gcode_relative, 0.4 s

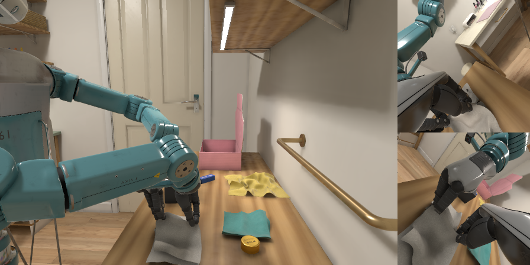R 583 -6 57, 15 3 -99, 6 100 4, 0, tips 14 40 124, 21 51 126, 5 45 124. L 497 11 57, 14 -4 -99, 6 100 -4, 0, tips 14 -37 125, 21 -49 125, 5 -49 126. Base. Camera 637 -543 378, -7 98 -19, 100 7 0

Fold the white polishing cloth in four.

T1 G91 G1 X-0.1 Y1.0 Z-1.0 A0.0 B0.0 C0.0 S0.4
T1 M100 (thumb) 4.5 29.5 -20.1
T1 M100 (index) -1.8 -20.4 -13.0
T1 M100 (middle) 0.7 -11.2 -6.3
T2 G91 G1 X0.0 Y1.0 Z-1.4 A0.0 B0.0 C0.0 S29.3
T2 M100 (thumb) -0.5 28.2 3.6
T2 M100 (index) 1.3 -30.4 4.2
T2 M100 (middle) -1.0 -24.7 1.1
